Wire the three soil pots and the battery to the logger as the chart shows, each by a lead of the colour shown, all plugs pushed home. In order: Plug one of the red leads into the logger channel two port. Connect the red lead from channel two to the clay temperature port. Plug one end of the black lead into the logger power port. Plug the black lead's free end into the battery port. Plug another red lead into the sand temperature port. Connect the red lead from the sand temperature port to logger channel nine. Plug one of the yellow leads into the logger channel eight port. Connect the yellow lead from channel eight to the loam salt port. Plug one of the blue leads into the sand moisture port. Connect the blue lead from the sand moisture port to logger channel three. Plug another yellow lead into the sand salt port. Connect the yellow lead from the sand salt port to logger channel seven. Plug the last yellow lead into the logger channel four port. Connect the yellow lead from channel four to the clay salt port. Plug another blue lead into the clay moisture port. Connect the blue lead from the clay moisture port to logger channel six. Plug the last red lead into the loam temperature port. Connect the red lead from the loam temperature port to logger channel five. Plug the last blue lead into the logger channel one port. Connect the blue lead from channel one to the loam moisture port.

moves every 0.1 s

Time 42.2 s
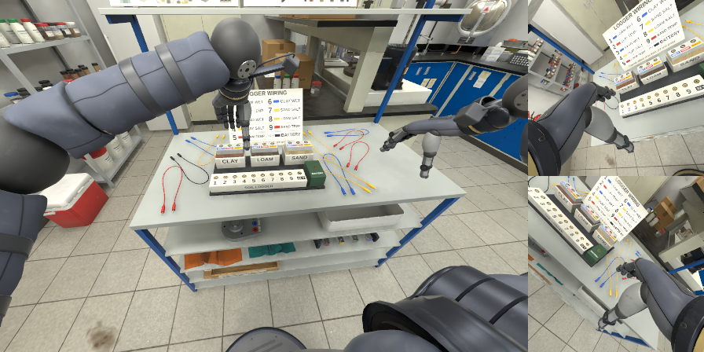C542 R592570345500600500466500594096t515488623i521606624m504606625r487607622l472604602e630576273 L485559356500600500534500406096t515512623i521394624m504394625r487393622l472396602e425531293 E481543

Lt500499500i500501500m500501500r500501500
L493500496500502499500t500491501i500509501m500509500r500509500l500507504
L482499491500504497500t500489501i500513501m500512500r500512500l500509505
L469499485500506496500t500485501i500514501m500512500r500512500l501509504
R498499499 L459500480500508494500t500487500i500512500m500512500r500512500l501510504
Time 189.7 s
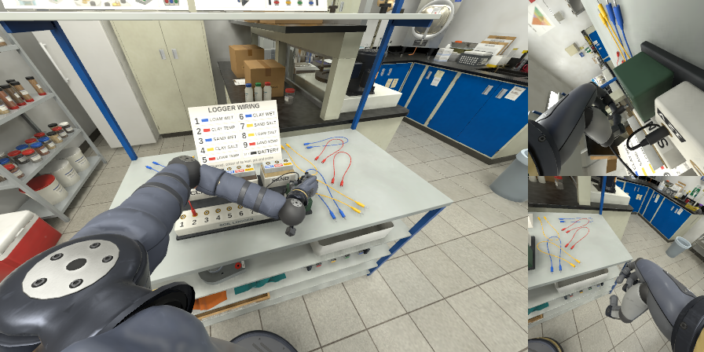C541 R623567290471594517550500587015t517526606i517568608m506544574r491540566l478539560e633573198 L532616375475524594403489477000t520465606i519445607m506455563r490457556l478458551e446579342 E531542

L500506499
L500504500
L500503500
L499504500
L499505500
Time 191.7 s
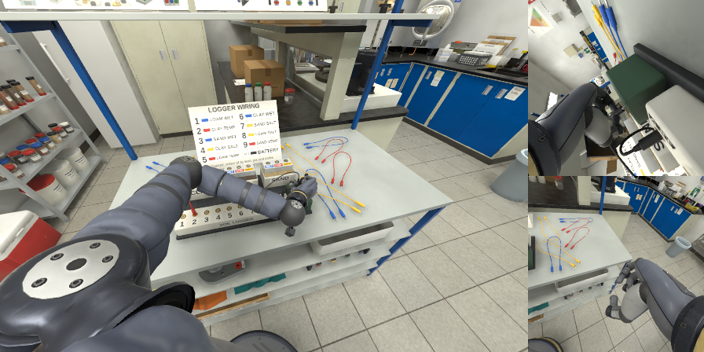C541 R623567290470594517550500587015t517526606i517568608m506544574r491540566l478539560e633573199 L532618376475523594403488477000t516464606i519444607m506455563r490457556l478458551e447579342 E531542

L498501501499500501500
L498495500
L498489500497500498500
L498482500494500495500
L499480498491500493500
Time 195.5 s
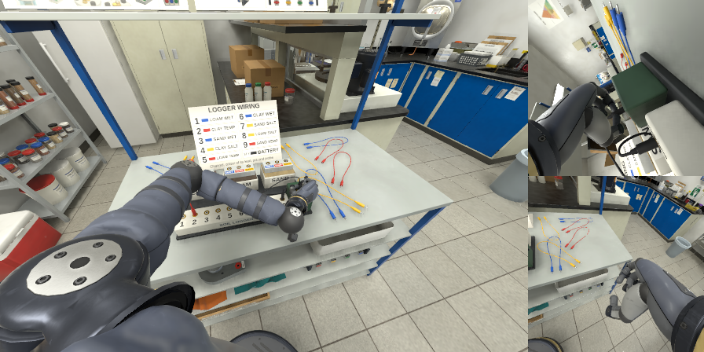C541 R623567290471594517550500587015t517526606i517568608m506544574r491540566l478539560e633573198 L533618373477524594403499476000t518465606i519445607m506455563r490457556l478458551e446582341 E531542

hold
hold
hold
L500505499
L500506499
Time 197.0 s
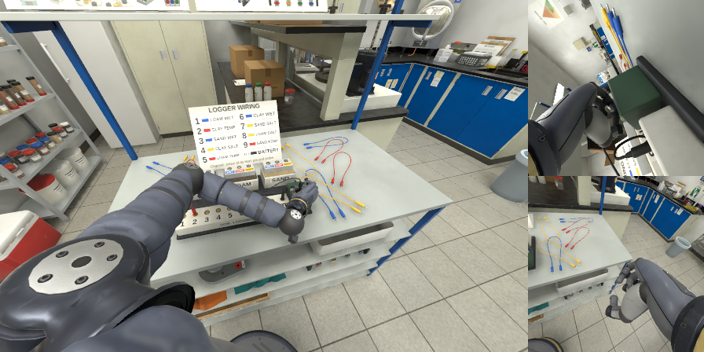C541 R623567290471594518550499587015t517526606i517568608m506544574r491540566l478539560e633573199 L534620373477523594403500476000t516464606i519444607m506455563r490457556l478458551e448584341 E531542

L499511497
L497512497t504482489i504516489
L497512498
L498512499
hold
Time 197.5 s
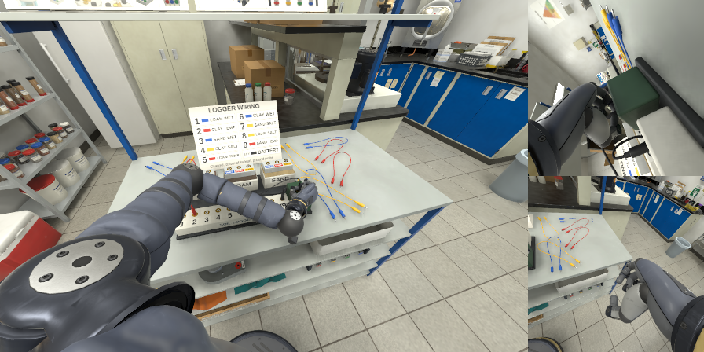C541 R623567290471594518550500587015t517526606i517568608m506544574r491540566l478539560e633573199 L533621372477523594403500476000t514464605i518444608m506455563r490457556l478458551e447584341 E531542

L498511500
hold
hold
L498506500t503491496i502509495
L498502500t501500500i500501500
L498501500t500502500i500499500
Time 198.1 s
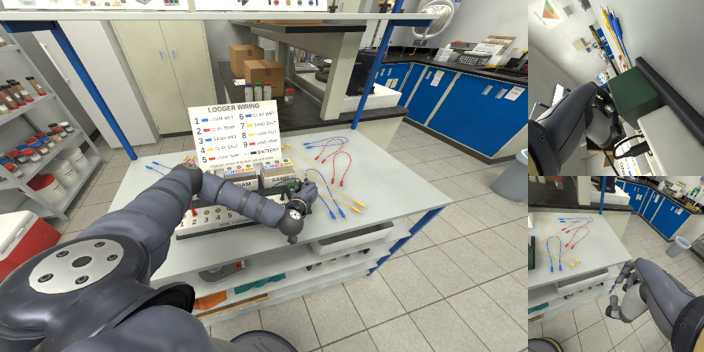C541 R623567290470594517550500587015t517526606i517568608m506544574r491540566l478539560e633573198 L533620372477524594403499476001t514465606i518442609m506455563r490457556l478458551e446584340 E531542

Lt500503501i500498500
Lt500504501i500497499
L499500500t500506501i499493499m500501503r500501502l500501501
L501498496t502503500m500501506r500500504l501502505
L502495490r500501504l500501504
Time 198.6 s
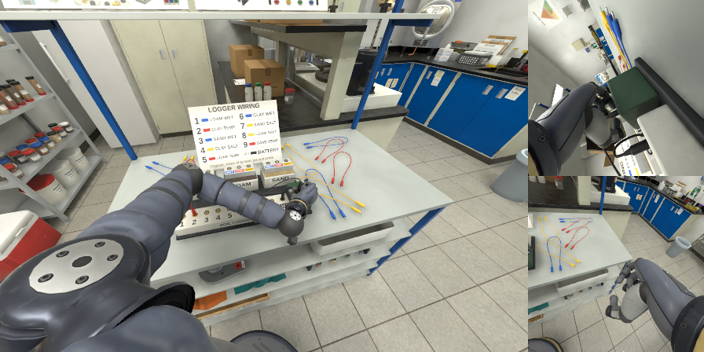C541 R623567290471594517550500587015t517526606i517568608m506544574r491540566l478539560e633573198 L533620370476524594403498476010t515470607i517435608m506456567r490457559l478460554e447584340 E531542

L504492486t503500500i500499500m500500506l501502504
L504489483i500501500m500500506r500503504l501501504
L504482481499500499500r500502504l501500504e508495503
L504474482498500499500t500504500i500497500r500501504e509491504
L503464487496499499500r500500502l500500502e506486505
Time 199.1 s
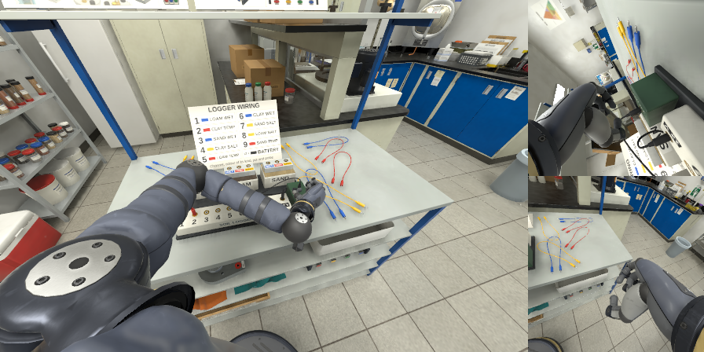C541 R623566290470594517550500587015t517526606i517568608m506544574r491540566l478539560e633573198 L535610361477527594403499476012t517472607i517433608m506457574r490460565l479461559e450582341 E531542

L501457494494498498500r500500502e502482506
L497458502491498496500e497480505
L493465508488497495500e489481505
L490476512487496494500
L489486513486496494500
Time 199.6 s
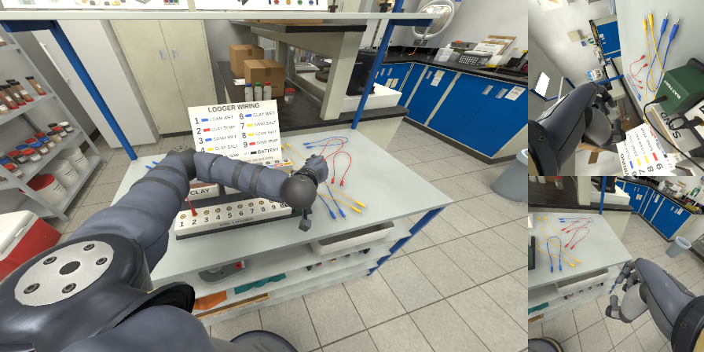C541 R623566290470594517550500587015t517526606i517568608m506544574r491540566l478539560e633573198 L532592364475547585404502471015t517474607i517432608m506457574r490460566l479461560e447572344 E531542

L491492512488497495500
L494496509491498496500
L496498505495499497500
hold
hold
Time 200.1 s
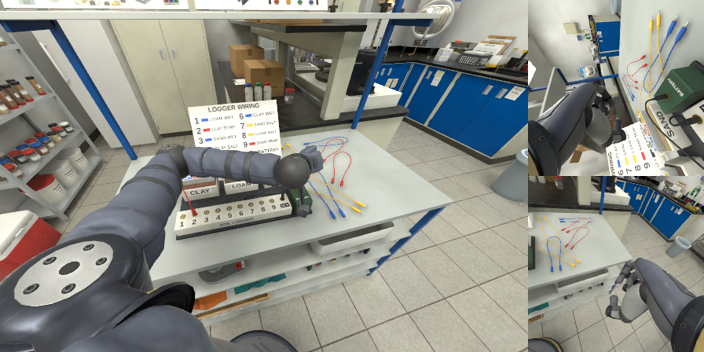C541 R623566290470594517550500587015t517526606i517568608m506544574r491540566l478539560e633573198 L529591367476558578405504468015t517474607i517432608m506457574r490460566l479461560e441570343 E531542

hold
B503500496
B510500484
L501501501 B520499467
R503502501 L504502502 B530499451
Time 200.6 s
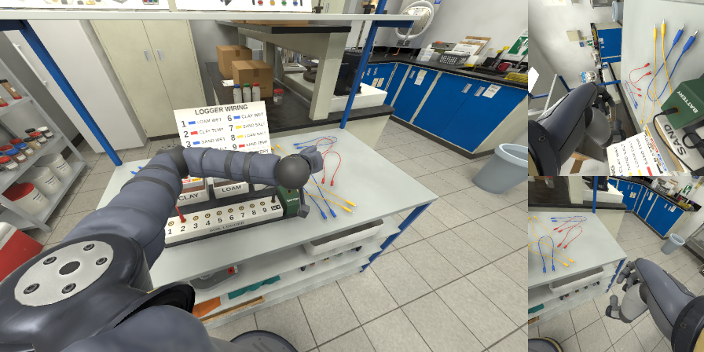C541 R624566290471594518550499586015t517526606i517568608m506544574r491540566l478539560e634573200 L530591367477558578405505468015t517474607i517432608m506457574r490460566l479461560e439571341 E531542

B537498442
R504502501 B540498437
B539498437
R499499498 L500499498 B535498443
L499499498500500500500 B529499453
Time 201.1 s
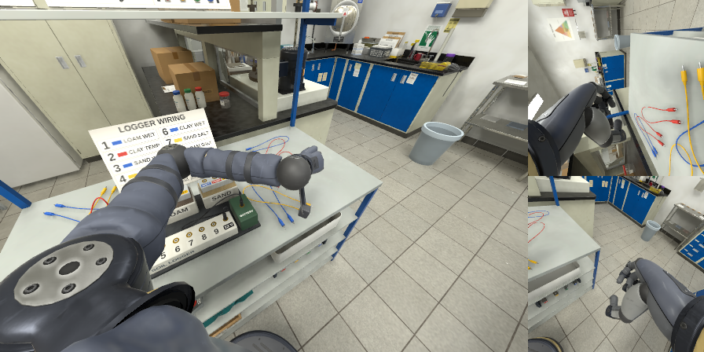C541 R624567289470594517550500587015t517526606i517568608m506544574r491540566l478539560e632572198 L530591366476558578405504468015t517474607i517432608m506457574r490460566l479461560e439571340 E531542

B520499469
R498499500 B509500485
R496498500 L496498499
hold
hold
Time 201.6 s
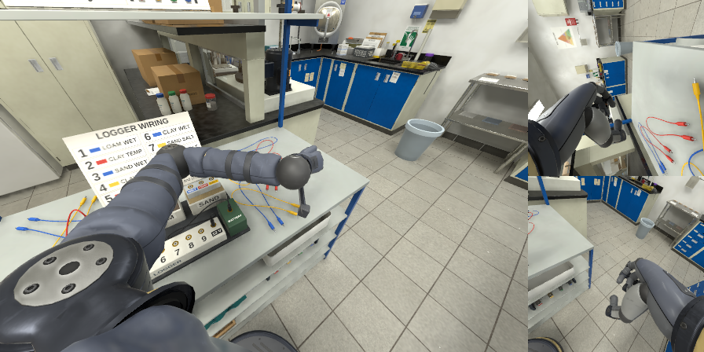C541 R623566290470594517550500587015t517526606i517568608m506544574r491540566l478539560e633573199 L530591367476558578405504468015t517474607i517432608m506456574r490460566l479461560e442571343 E531542

hold
hold
hold
hold
L495504505496499498500
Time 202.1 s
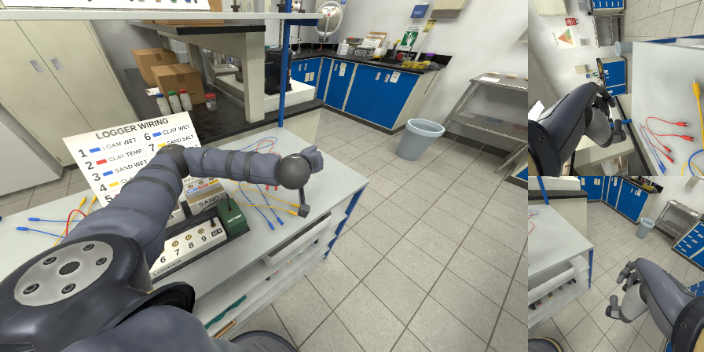C541 R623566290471594517550500587015t517526606i517568608m506544574r491540566l478539560e633573198 L530591367476559577405504468015t517474607i517432608m506456574r490460566l479461560e442571343 E531542

L492509512492498496500
L488513517488497495500
L485515519486496494500
L485515519485496494500
L487514518485497493500
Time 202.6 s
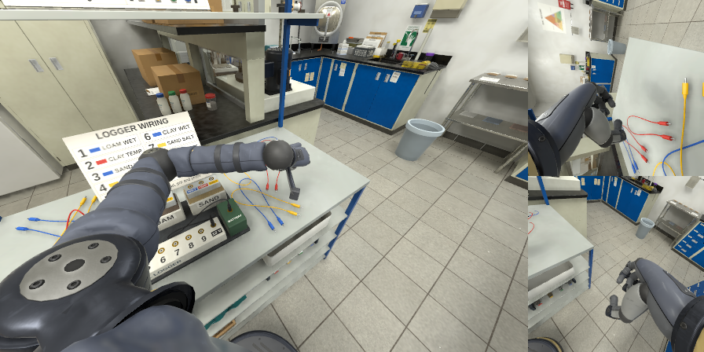C541 R623566290471594517550500587015t517526606i517568608m506544574r491540566l478539560e633573198 L523600376479578559408505460015t517474607i517432608m506456574r490460566l479461560e432572341 E531542

L488514517485496493500
L489514516485496494500
L489513515485496494500
L490513514485496493500
L490513514485496493500
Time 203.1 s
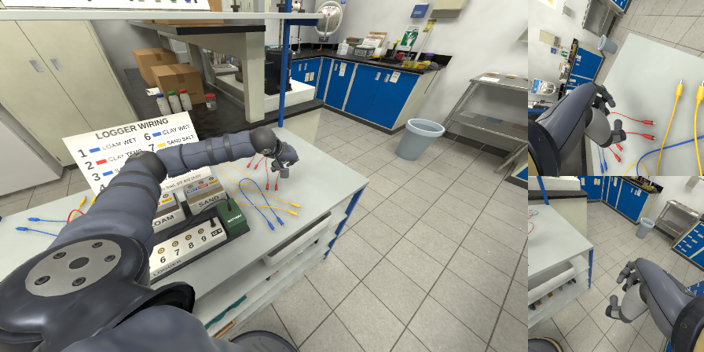C541 R623566290470594517550500587015t517526606i517568608m506544574r491540566l478539560e633573198 L517608383487594532412504452015t517474607i517432608m506456574r490460566l479461560e425572338 E531542

L489514515486496493500
L488517517486496493500
L486521519486497494500
L483528522487497494500e496504497
L481533524490497495500
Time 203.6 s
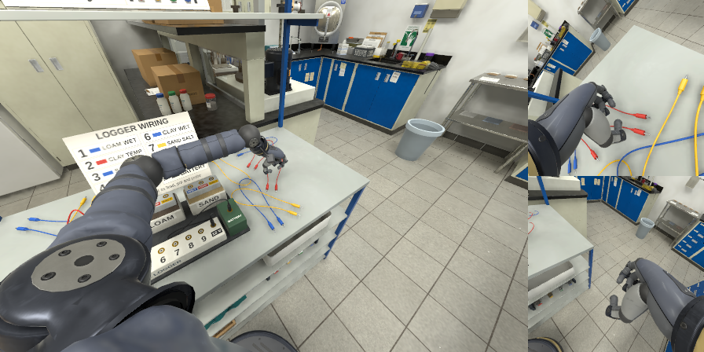C541 R623567290470594517550500587015t517526606i517568608m506544574r491540566l478539560e633573198 L509621393497600506416501445015t517474607i517432608m506456574r490460566l479461560e422574336 E531542

L483531521493498497500
L487524517496499498500
L492516511
L495509506500500500500
hold
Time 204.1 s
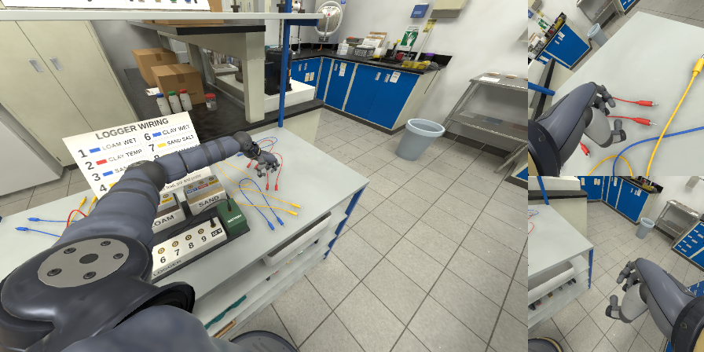C541 R623567290471594517550500587015t517526606i517568608m506544574r491540566l478539560e633573198 L504631399500600500417500444015t517474607i517432608m506456574r490460566l479461560e423578335 E531542

L499501501500500500500
L500500500
hold
hold
hold
L499505493
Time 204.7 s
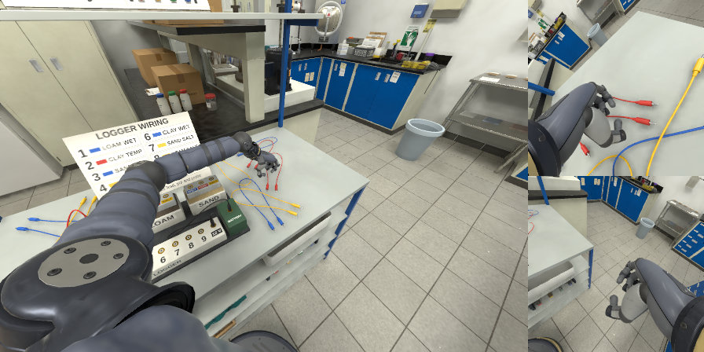C541 R623567290471594517550500587015t517526606i517568608m506544574r491540566l478539560e633573198 L504631399500600500417500444015t517474607i517432608m506456574r490460566l479461560e423578335 E531542

L499511486
L499514483
L499514484500501500500
L499515490
L499515497
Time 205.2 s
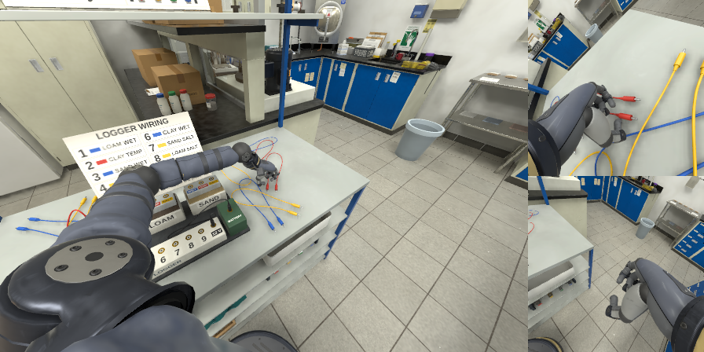C541 R623567290470594517550500587015t517526606i517568608m506544574r491540566l478539560e633573198 L503637392500600500416500445015t517474607i517432608m506456574r490460566l479461560e419580333 E531542

L500513500
L500510500
L500507500
L500504500500501500500t500496500i500504500
L501502499500507500500t500495500i500505500
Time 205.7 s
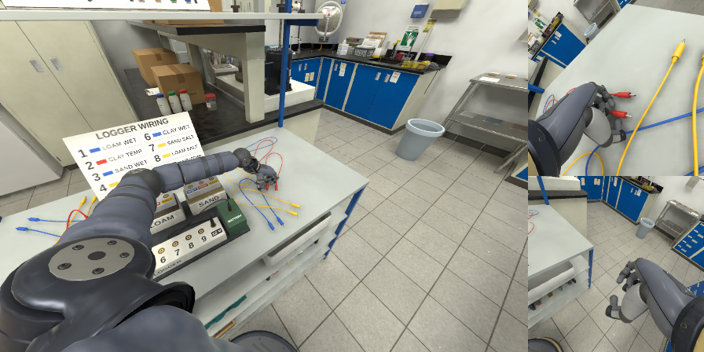C541 R623567290471594517550500587015t517526606i517568608m506544574r491540566l478539560e633573198 L503643392500600500416500445015t517474607i517432608m506456574r490460566l479461560e420582332 E531542

L501501499500514500500i500505500
L500501500500517500500i501505501
L500501501500517500500i500505501
L500501500500517500500t500499500i500505500
L500501499500518500500t500497500i500505500
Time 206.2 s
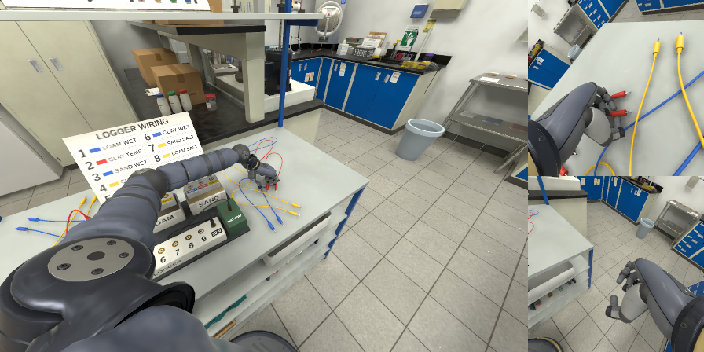C541 R623567290471594517550500587015t517526606i517568608m506544574r491540566l478539560e633573198 L504643392500600500404500473005t517469607i518441608m506457574r490460566l479461560e423583334 E531542

L500501500500518500500t501496500i501505500
L500501500499517500500t500496500i500505500e513499506
L500501500499517501500t500499499i500502499
L500502499500516501500t501496497i501504497m500500498r500500498l500499498
L500502499500510500500t501492495i502507495m500500497r500500497l501500497
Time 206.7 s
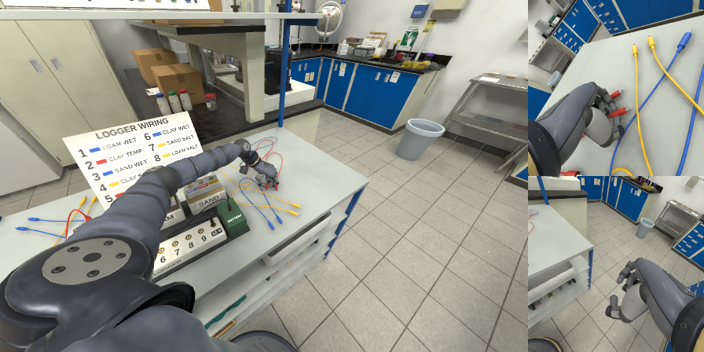C541 R623566290471594517550500587015t517526606i517568608m506544574r491540566l478539560e633573198 L504643392500600500400500505002t518467606i519444607m506457573r490460566l479461559e430584336 E531542

L500501500m500500497l501500497
Lt500491496i501508496m500500497r500500497l501499497
Li501509496m500500497r500500497l501500497
Lm500500497r500500497l500500498
Lm500500497r500500497l500500498
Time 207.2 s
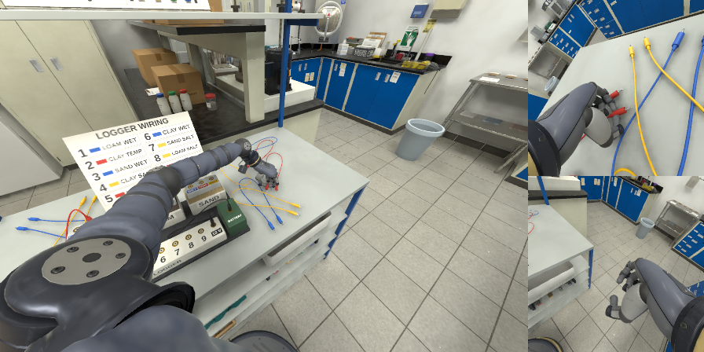C541 R623566290471594517550500587015t517526606i517568608m506544574r491540566l478539560e633573198 L504643392500600500400500508000t518466606i519444607m506456568r490460561l479461555e431584337 E531542

L500500500t501490495i502510494m500500497l500500498
L499496500t502484491i503515490m500500497r500499498l500499498
L499491500t502483490i502516489m500500497r500499498
L499484501501499501500t503482490i501517489m500499498l500499499
L498479502503498503500t503483491r499499499l500499499
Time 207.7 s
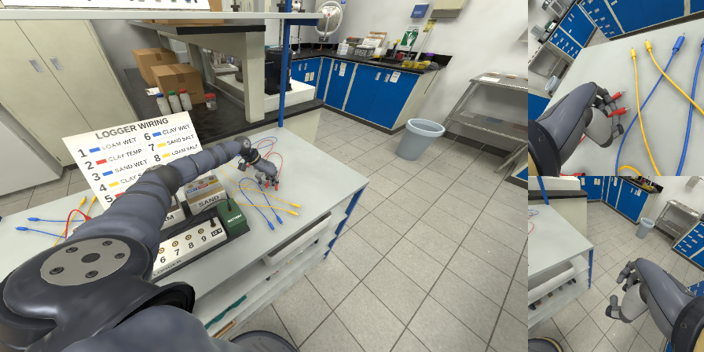C541 R623566290470594517550500587015t517526606i517568608m506544574r491540566l478539560e633573198 L504639392499600500400499508000t517465605i519445607m506456564r491459558l479459552e430582337 E531542

L495477505505497504500m500499499r499499499l500499499
L492477509508495506500
L489478511511493507500
L488478513513492508500r500498499
L487480513514492508500
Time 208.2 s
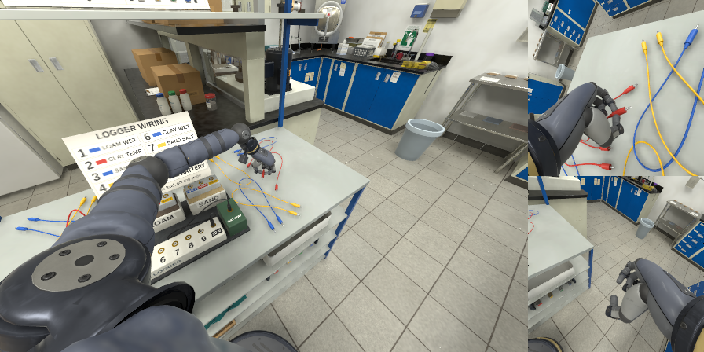C541 R623566290470594517550500587015t517526606i517568608m506544574r491540566l478539560e633573198 L498627398486598517401487496000t518465605i519445608m506455563r490458556l478458551e424575337 E531542

L488482512514492507500
L488484511515493506500
L489486511516493505500
L489487511517494504500
L490487510517495503500
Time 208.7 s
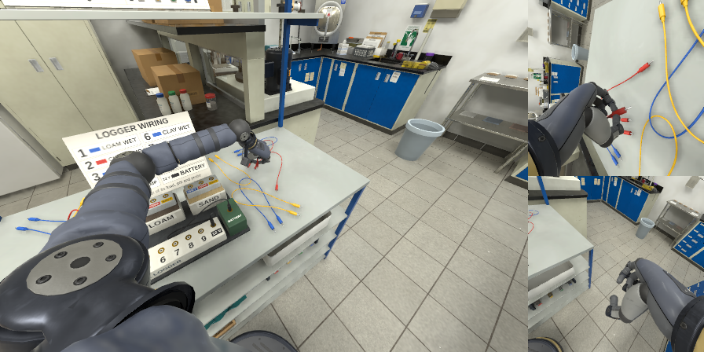C541 R623566290470594517550500587015t517526606i517568608m506544574r491540566l478539560e633573198 L491617405472587541405480477000t518465605i519445608m506455563r490457556l478458551e418571335 E531542

L490488509517495502500
L490489509517496501500e488496494
L489490509518498501500
L488489510518499500500
L487488511518500499500
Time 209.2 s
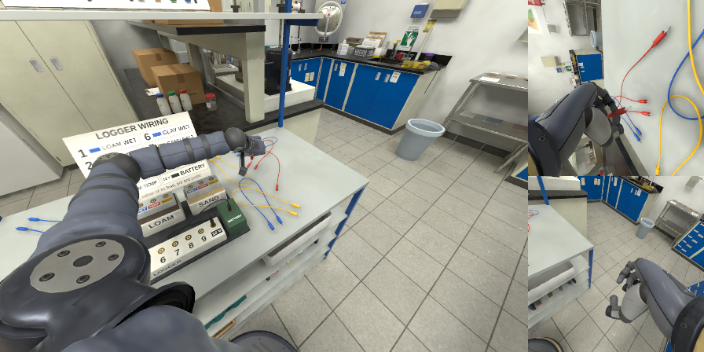C541 R623567290470594517550500587015t517526606i517568608m506544574r491540566l478539560e633573198 L485611411467570563407487466000t518465605i519445608m506455563r490457556l478458551e411570331 E531542

L484485515518502499500
L477481522516503499500
L473478527513503498500
L474479526509502499500
L480483520505502500500
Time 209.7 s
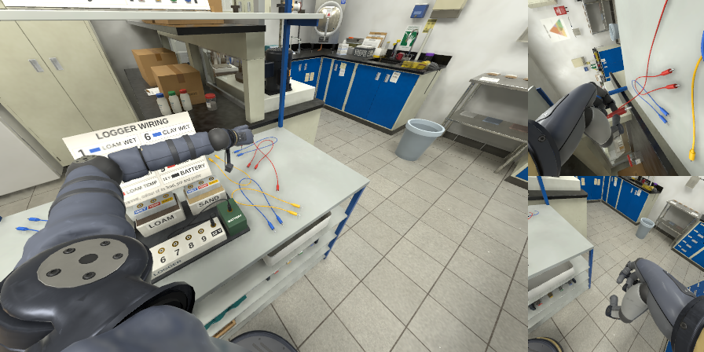C541 R623566290471594517550500587015t517526606i517568608m506544574r491540566l478539560e633573198 L473600424471548583405499468000t518465605i519445608m506455563r490457556l478458551e403567326 E531542

L489490511t502483492i504517487
L497497503501500499500
L500500500
hold
hold
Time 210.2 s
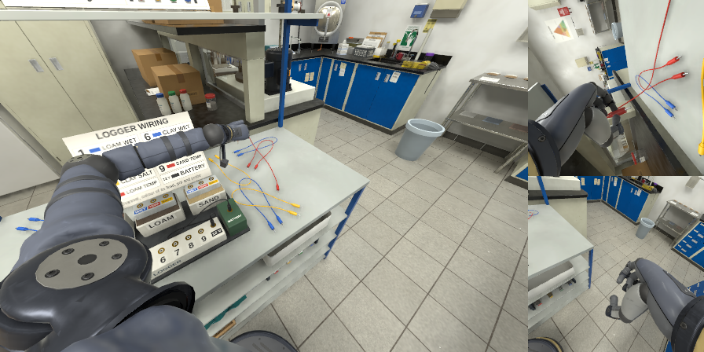C541 R623567290470594517550500587015t517526606i517568608m506544574r491540566l478539560e633573198 L470597427472547584405500468000t517465606i519445608m506455563r490457556l478458551e402566325 E531542

B493500500
B481500500
B468500501
B457500501
B448500501
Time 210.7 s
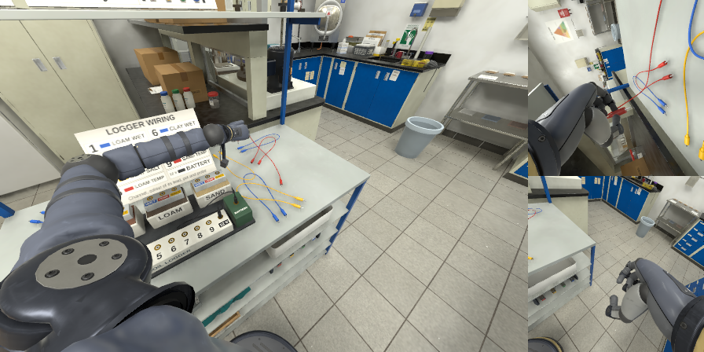C541 R623567290470594517550500587015t517526606i517568608m506544574r491540566l478539560e632573198 L470597426472547584405500468000t517465606i519445608m506455563r490457556l478458551e402566325 E531542

B442500501
B439500501
B440500500
B443500500
B449500500
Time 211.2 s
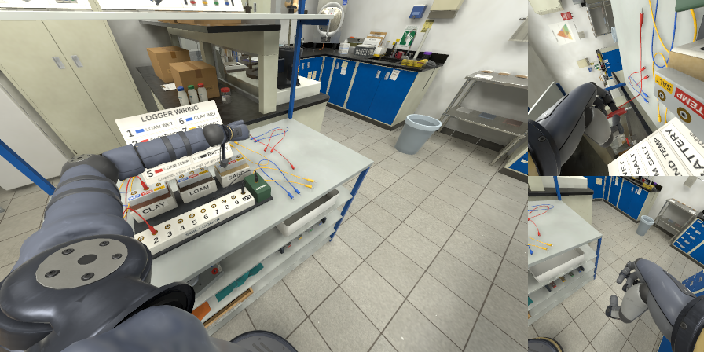C541 R623566290471594518550500587015t517526606i517568608m506544574r491540566l478539560e633573199 L470597427472547584405501468000t517465606i519445608m506455563r490457556l478458551e403566326 E531542

B459500500
B470500499
B482500500
hold
hold
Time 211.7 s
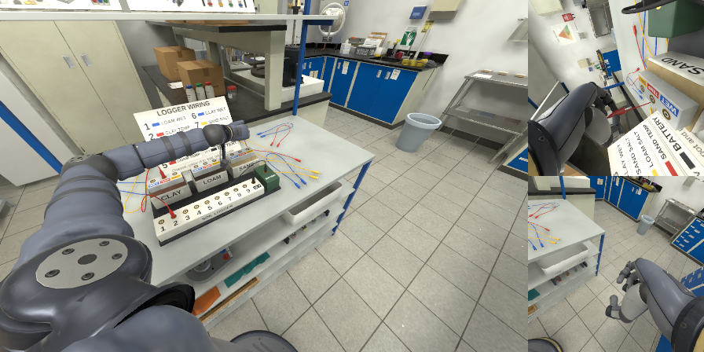C541 R623566290471594518550499586015t517526606i517568608m506544574r491540566l478539560e633573199 L470597427472547584405501468000t517465606i519445608m506455563r490457556l478458551e403566326 E531542

hold
hold
hold
hold
hold
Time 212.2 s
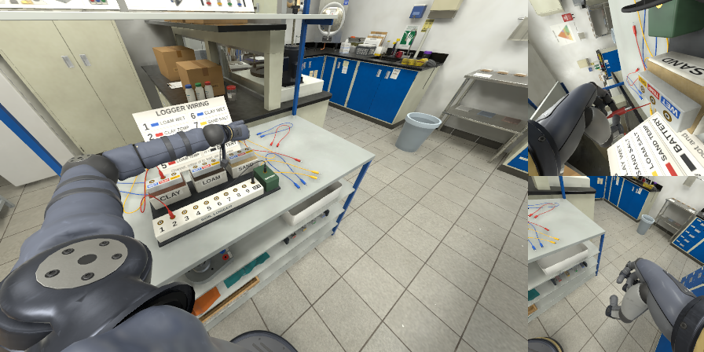C541 R623566290471594517550500587015t517526606i517568608m506544574r491540566l478539560e633573198 L470597427472547584405500468000t517465606i519445608m506455563r490457556l478458551e402566326 E531542

hold
L499505499505500499500
L499509498510499498500
L499512497512499498500
L499513497514499497500
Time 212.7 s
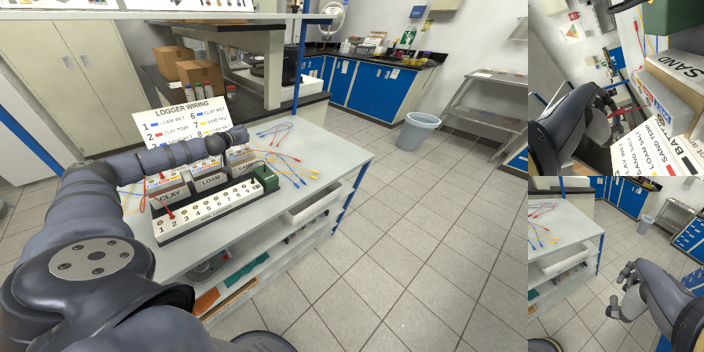C541 R623567290470594517550500587015t517526606i517568608m506544574r491540566l478539560e633573198 L470599426472539588406505468000t517465606i519445608m506455563r490457556l478458551e401570324 E531542

L499513497513500497500
L500510497510500498500t503484492i505518486
L499504499506499499500
hold
hold
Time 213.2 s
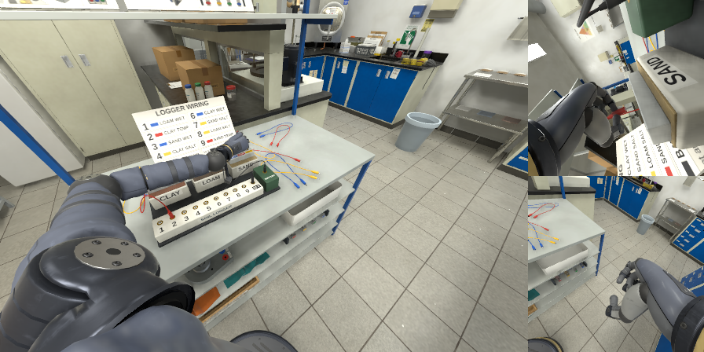C541 R623567290470594517550500587015t517526606i517568608m506544574r491540566l478539560e633573198 L469604425473524593406514469000t518465606i519445608m506455563r490457556l478458551e401577321 E531542

hold
L500503500
L500506499
L499506499501500499500
L499505500
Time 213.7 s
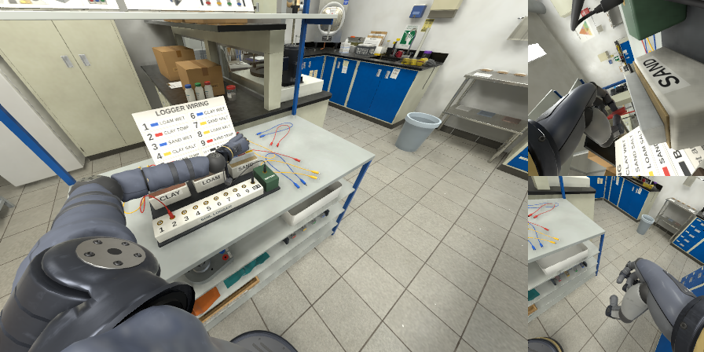C541 R623567290470594517550500587015t517526606i517568608m506544574r491540566l478539560e633573198 L469606425473524593406515469000t518465606i519445608m506455563r490457556l478458551e401579321 E531542

L500504500
L501502500
L500502500
L500503499
L501503497
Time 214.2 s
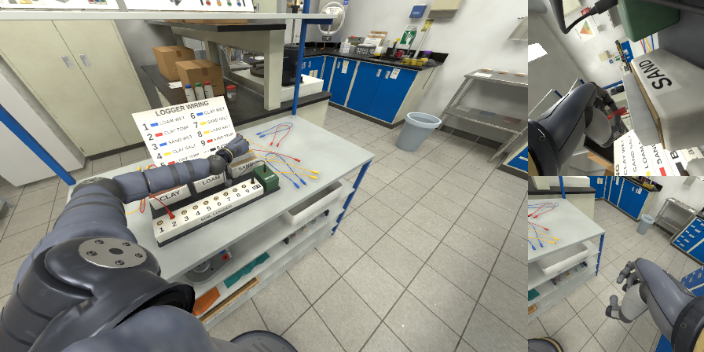C541 R623567290470594517550500587015t517526606i517568608m506544574r491540566l478539560e633573198 L469607425473523593406515469000t518465606i519445608m506455563r490457556l478458551e402580320 E531542

L502503495
L502503495
L501503497
hold
hold
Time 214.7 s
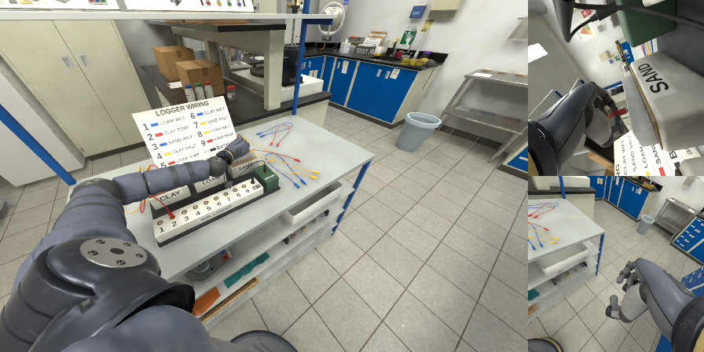C541 R623567290471594517550500587015t517526606i517568608m506544574r491540566l478539560e633573198 L469608424473523593406515469000t518465606i519445608m506455563r490457556l478458551e401580320 E531542

hold
L501504499
L501506499
L500508499
L500510499
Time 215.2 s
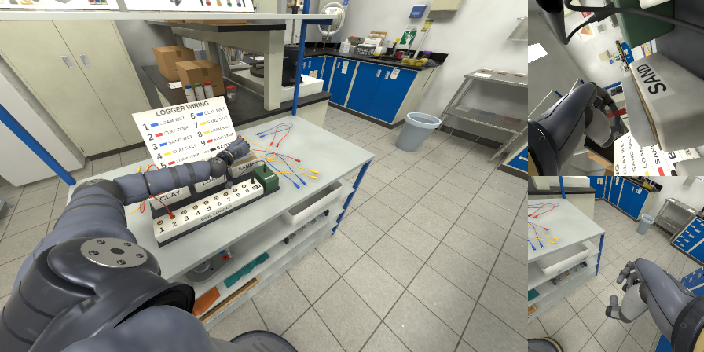C541 R623567290470594517550500587015t517526606i517568608m506544574r491540566l478539560e633573198 L469609424473523593406516469000t517465606i519445608m506455563r490457556l478458551e401581320 E531542

L500509499
L499510499
L499510500
L499510501
L500511501
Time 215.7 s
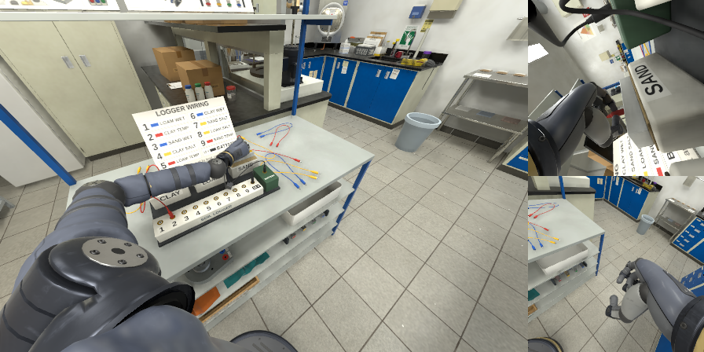C541 R623567290470594518550500587015t517526606i517568608m506544574r491540566l478539560e633573199 L469609424473523593406516469000t516465606i519445608m506455563r490457556l478458551e402582320 E531542

L501511500
L501511499
L501511497
L500511497
L499512497
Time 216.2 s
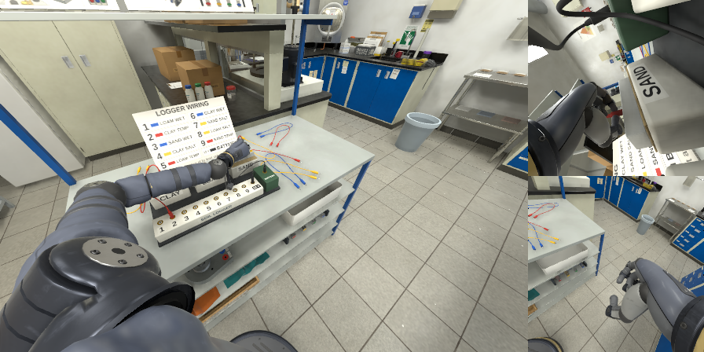C541 R623567290470594518550500587015t517526606i517568608m506544574r491540566l478539560e633573199 L470610424472523593406516469000t515465606i519445608m506455563r490457556l478458551e402582320 E531542

L498512498
L499512499t505483489i504517488
L499512500
hold
hold
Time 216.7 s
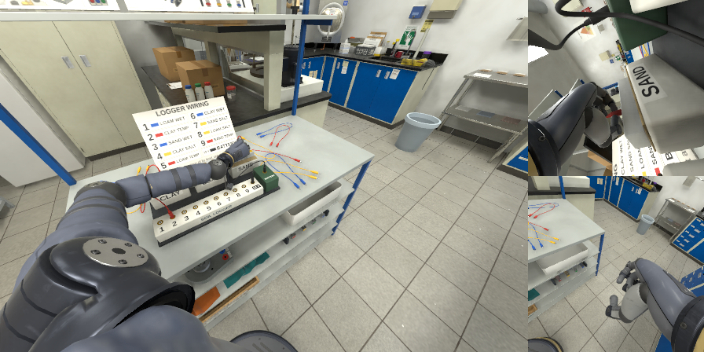C541 R623567290470594518550500587015t517526606i517568608m506544574r491540566l478539560e633573199 L469610424473523593406516469000t514464606i519444608m506455563r490457556l478458551e402582320 E531542

L500512501
L500512503
L498512502
L496508500
L496508498
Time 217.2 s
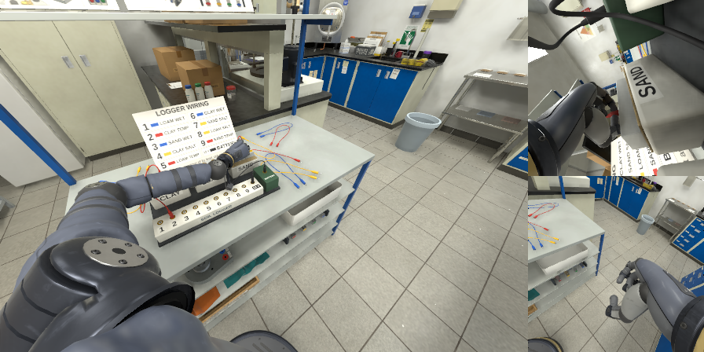C541 R623567290470594518550500587015t517526606i517568608m506544574r491540566l478539560e633573199 L469611424473523593406516469000t514464605i519444608m506455563r490457556l478458551e402583320 E531542

L497509496499500501500
L498509495
L500509495
L501509496
R499500501 L502509497
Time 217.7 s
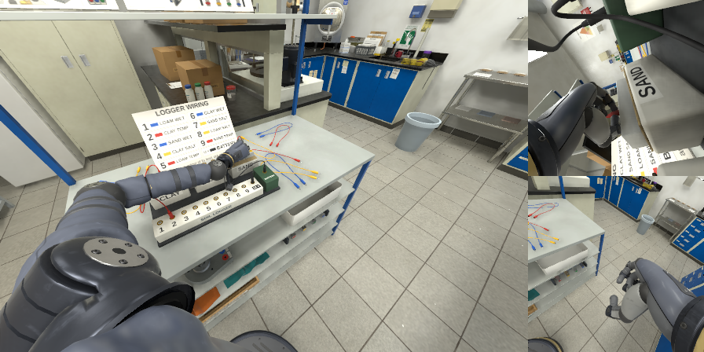C541 R623567290470594517550500587015t517526606i517568608m506544574r491540566l478539560e633573198 L469611424472523593406516468000t514464606i518444608m506455563r490457556l478458551e402582320 E531542

L503509499
L503510501
R500500501 L501510502
L499510502
L498510500
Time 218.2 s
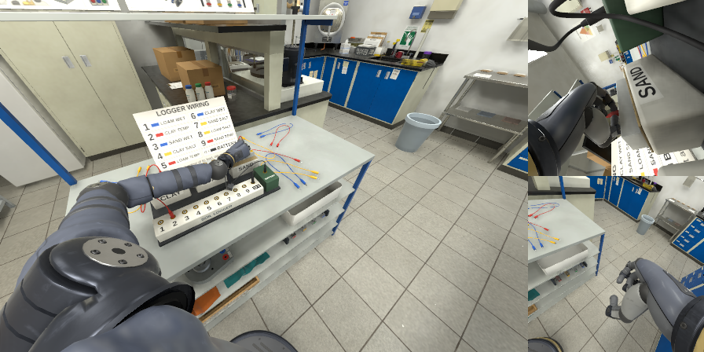C541 R623567290470594518550500587015t517526606i517568608m506544574r491540566l478539560e633573199 L470611425473523593406515469000t514464605i519444608m506455563r490457556l478458551e403583321 E531542

L498509498
L499509498
hold
hold
L500506498t503491496i502510495
L500503498t499500500i500501500
